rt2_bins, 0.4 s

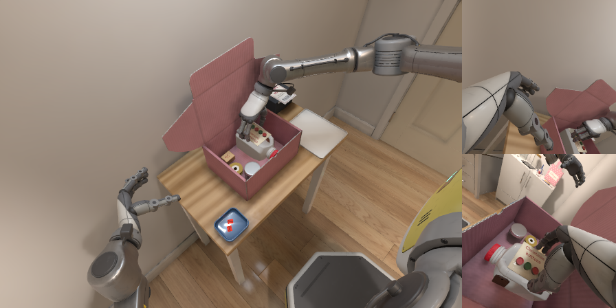R 655 -81 120, 0 -1 -100, -1 100 -1, 70, tips 12 8 134, 26 94 135, 7 94 135, -12 47 60. L 608 320 284, 16 -93 -34, -98 -17 0, 104, tips 9 10 133, 25 -112 135, 6 -113 135, -11 -111 131. Base. Camera 201 370 860, 48 -35 -81, -68 -73 -9

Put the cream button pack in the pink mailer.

0 128 128 128 128 128 128 79 129 119 128 128 132 128 128 134 129 128 128 128 128 128 128 128 128 128 63 130 117 128 128 140 128 128 139 128 128 141 128 128 128 128
